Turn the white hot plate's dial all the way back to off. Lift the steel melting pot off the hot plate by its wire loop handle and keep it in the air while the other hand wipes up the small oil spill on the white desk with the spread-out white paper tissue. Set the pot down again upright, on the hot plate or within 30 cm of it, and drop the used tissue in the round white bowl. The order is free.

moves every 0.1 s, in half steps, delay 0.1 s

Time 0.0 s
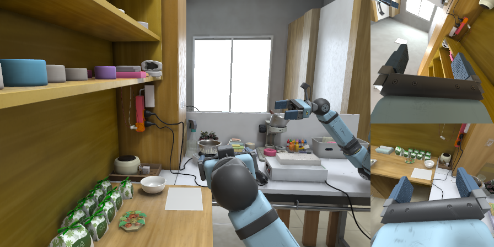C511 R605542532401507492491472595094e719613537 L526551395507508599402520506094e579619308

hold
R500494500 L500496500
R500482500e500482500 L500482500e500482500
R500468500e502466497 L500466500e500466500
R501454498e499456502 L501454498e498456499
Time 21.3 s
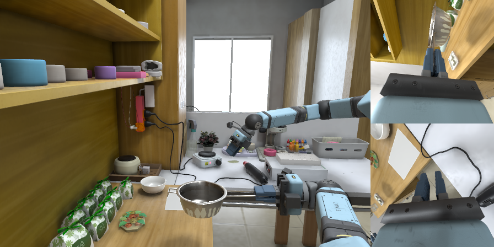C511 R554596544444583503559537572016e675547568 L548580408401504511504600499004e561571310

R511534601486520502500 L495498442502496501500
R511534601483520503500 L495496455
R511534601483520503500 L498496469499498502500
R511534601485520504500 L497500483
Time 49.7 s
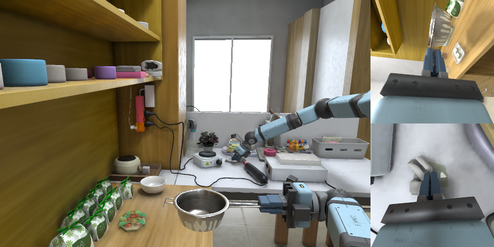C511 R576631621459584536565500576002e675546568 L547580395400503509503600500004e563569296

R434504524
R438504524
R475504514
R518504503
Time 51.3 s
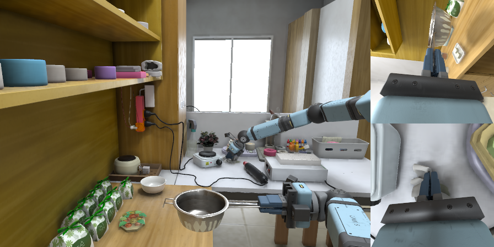C511 R569631627459584536565500576002e666551566 L547580395400503509503600500004e563569296

R570504489
R541504495
R494504508
R456504520
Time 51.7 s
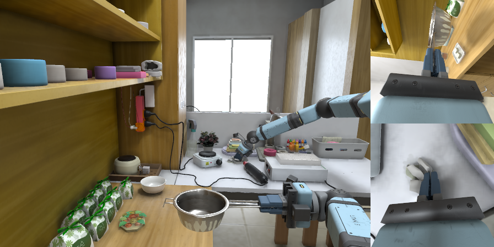C511 R580631626459584536565500576002e677545568 L547580395400503509503600500004e563569296

R437504526
R441504524
R472504515
R515504503
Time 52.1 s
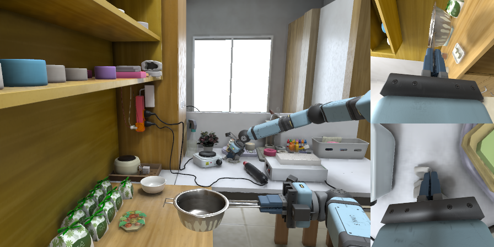C511 R568631630459584535565500576002e666552566 L547580395400503509503600500004e563569296

R556504494
R581504487
R571504490
R541504498
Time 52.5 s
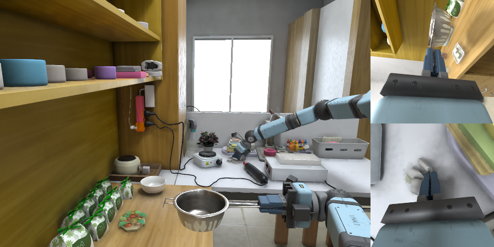C511 R580631628459584536565500576002e674547568 L547580395400503509503600500004e563569296

R493504510
R454504519
R435504525e432534488
R438504524
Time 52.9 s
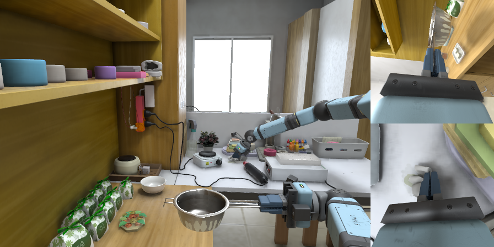C511 R576631631459584535565500576002e674548567 L547580395400503509503600500004e563569296

R469504512
R511504495
R549504483
R571504477
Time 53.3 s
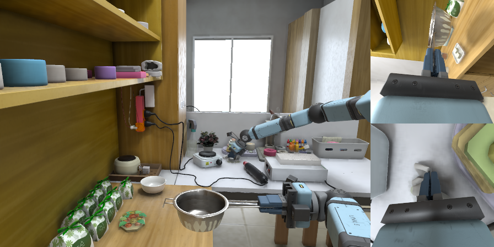C511 R573631632459584536565500576002e667551566 L547580395400503509503600500004e563569296

R560504479
R532504486
R487504498
R447504509
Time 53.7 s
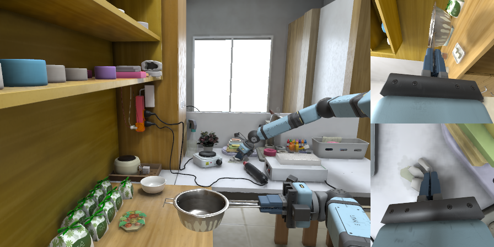C511 R582631628459584536565500576002e678545568 L547580395400503509503600500004e563569296

R426504513
R429504513
R465504504
R507504493
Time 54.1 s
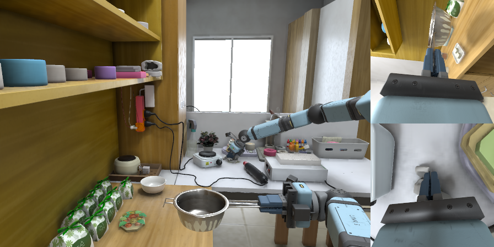C511 R568631630459584535565500576002e666552566 L547580395400503509503600500004e563569296

R546504484
R571504477
R562504478
R532504486
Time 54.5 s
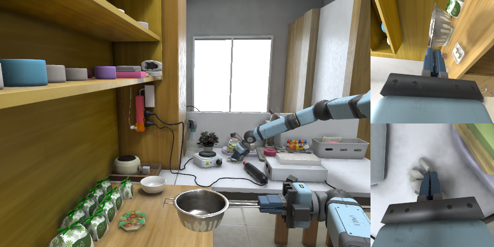C511 R578631626459584536565500576002e674548567 L547580395400503509503600500004e563569296

R484504498
R446504510e449524493
R428504515
R429504513
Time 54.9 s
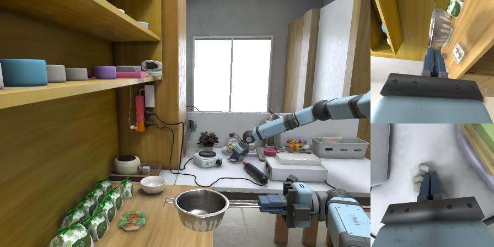C511 R573631627459584535565500576002e672548567 L547580395400503509503600500004e563569296

R465504504
R507504493
R547504482
R571504477
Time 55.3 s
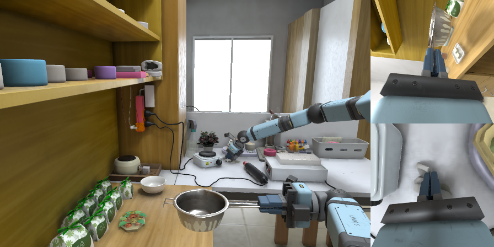C511 R568631626459584536565500576002e665551566 L547580395400503509503600500004e563569296

R561504480
R532504486
R486504499
R447504511
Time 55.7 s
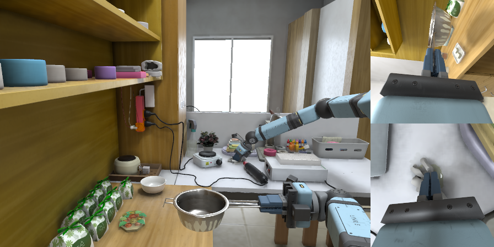C511 R577631623459584536565500576002e676545568 L547580395400503509503600500004e563569296

R428504515
R429504513
R463504503
R507504493
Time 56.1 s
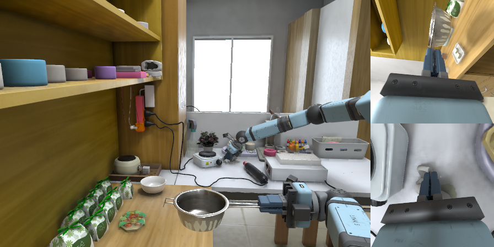C511 R563631625459584535565500576002e664552565 L547580395400503509503600500004e563569296

R547504482
R571504477
R556504481
R523504489
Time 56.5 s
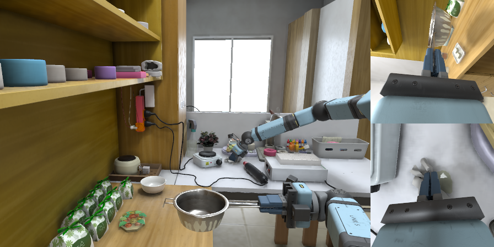C511 R573631621459584536565500576002e672548567 L547580395400503509503600500004e563569296

R483504500
R458504507
R465504507
hold
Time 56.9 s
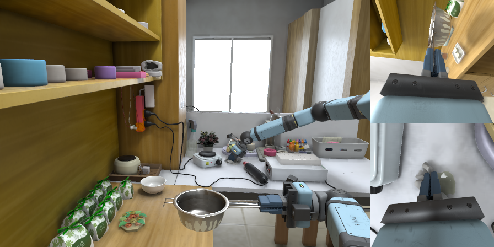C511 R569631621459584535565500576002e671549567 L547580395400503509503600500004e563569296

hold
R500504500
R496504502
R477504511e471506496
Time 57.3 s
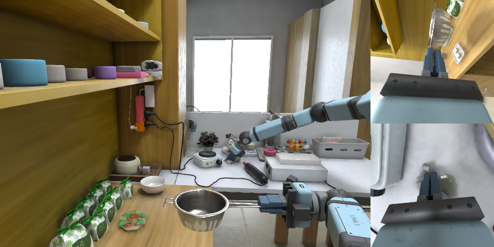C511 R568631621459584535565500576002e669550567 L547580395400503509503600500004e563569296

R463504518e457514491
R480504515
R511504508
R552504500
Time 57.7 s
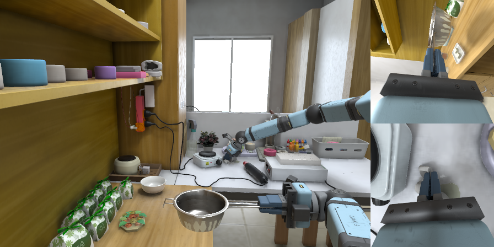C511 R564631623459584535565500576002e664552566 L547580395400503509503600500004e563569296

R579504490
R570504491
R543504499
R495504511
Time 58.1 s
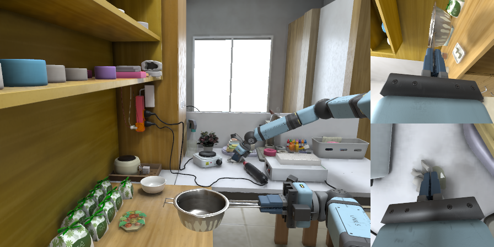C511 R576631622458584536565500576002e675546568 L547580395400503509503600500004e563569296

R456504523
R437504529
R441504527
R476504517
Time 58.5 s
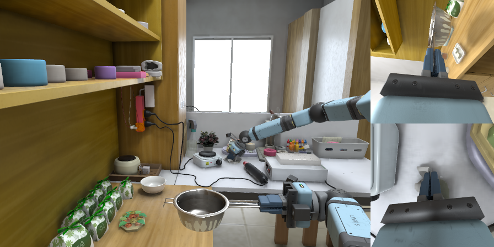C511 R568631627459584535565500576002e668550566 L547580395400503509503600500004e563569296

R516504504
R560504496
R583504491
R572504492
